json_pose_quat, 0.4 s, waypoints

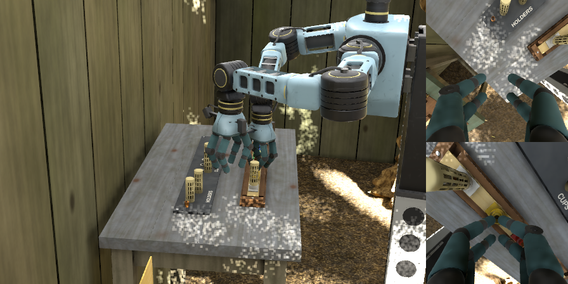R 339 80 62, 0 0 -100, 86 -50 0, 3, tips 18 -10 131, 19 10 130, -19 10 131, -19 -10 131. L 347 379 179, 0 0 -100, -49 -87 0, 34, tips 19 25 131, 19 -25 131, -19 -25 131, -19 25 131. Base. Camera -30 1675 734, 29 -89 -35, -95 -31 1
{"right": {"position": [0.339, 0.080, 0.062], "rotation": [0.001, 0.867, 0.498, 0.002], "gripper": 0.003, "thumb": [0.018, -0.010, 0.131], "index": [0.019, 0.010, 0.130], "middle": [-0.019, 0.010, 0.131], "ring": [-0.019, -0.010, 0.131]}, "left": {"position": [0.347, 0.379, 0.179], "rotation": [0.001, -0.968, 0.253, -0.001], "gripper": 0.034, "thumb": [0.019, 0.025, 0.131], "index": [0.019, -0.025, 0.131], "middle": [-0.019, -0.025, 0.131], "ring": [-0.019, 0.025, 0.131]}, "base": [0.000, 0.000, 0.000]}

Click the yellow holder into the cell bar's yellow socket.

{"right": {"position": [0.339, 0.079, 0.043], "rotation": [0.002, 0.867, 0.498, -0.001], "gripper": 0.004, "index": [0.019, 0.010, 0.131]}, "left": {"position": [0.347, 0.378, 0.179], "index": [0.019, -0.026, 0.131], "middle": [-0.019, -0.026, 0.130], "ring": [-0.019, 0.026, 0.131]}}
